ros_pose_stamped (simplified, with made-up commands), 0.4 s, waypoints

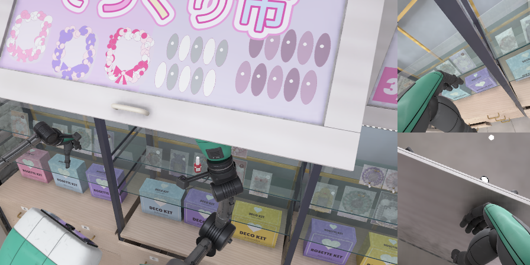R 212 -320 619, 70 18 69, -71 18 68, 42, tips 15 17 124, 21 76 125, 4 72 125, -13 76 122, -27 79 109. L 580 221 114, 0 0 -100, -100 0 0, 96, tips 15 12 123, 21 -106 124, 4 -106 125, -13 -107 122, -28 -104 102. Camera -388 -349 965, 81 4 -59, 6 -100 1
right_pose: {position: {x: 0.2119, y: -0.3198, z: 0.6188}, orientation: {x: 0.182, y: 0.352, z: 0.613, w: 0.683}}
right_gripper: {position: 0.0419}
right_thumb: {thumb_x: 0.0151, thumb_y: 0.0172, thumb_z: 0.1242}
right_index: {index_x: 0.0212, index_y: 0.0764, index_z: 0.1254}
right_middle: {middle_x: 0.0040, middle_y: 0.0718, middle_z: 0.1249}
right_ring: {ring_x: -0.0127, ring_y: 0.0764, ring_z: 0.1217}
right_little: {little_x: -0.0274, little_y: 0.0788, little_z: 0.1095}
left_pose: {position: {x: 0.5798, y: 0.2206, z: 0.1139}, orientation: {x: 0.708, y: -0.707, z: 0.000, w: 0.001}}
left_gripper: {position: 0.0960}
left_thumb: {thumb_x: 0.0151, thumb_y: 0.0120, thumb_z: 0.1231}
left_index: {index_x: 0.0211, index_y: -0.1056, index_z: 0.1242}
left_middle: {middle_x: 0.0040, middle_y: -0.1062, middle_z: 0.1253}
left_ring: {ring_x: -0.0125, ring_y: -0.1069, ring_z: 0.1215}
left_little: {little_x: -0.0281, little_y: -0.1044, little_z: 0.1022}

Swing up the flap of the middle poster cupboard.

right_pose: {position: {x: 0.2044, y: -0.3164, z: 0.6241}, orientation: {x: 0.181, y: 0.349, z: 0.614, w: 0.684}}
right_gripper: {position: 0.0421}
right_thumb: {thumb_x: 0.0151, thumb_y: 0.0192, thumb_z: 0.1242}
right_index: {index_x: 0.0212, index_y: 0.0745, index_z: 0.1254}
right_middle: {middle_x: 0.0038, middle_y: 0.0786, middle_z: 0.1257}
right_ring: {ring_x: -0.0123, ring_y: 0.0750, ring_z: 0.1217}
right_little: {little_x: -0.0274, little_y: 0.0768, little_z: 0.1095}
left_pose: {position: {x: 0.5799, y: 0.2211, z: 0.1144}, orientation: {x: 0.708, y: -0.707, z: 0.000, w: 0.001}}
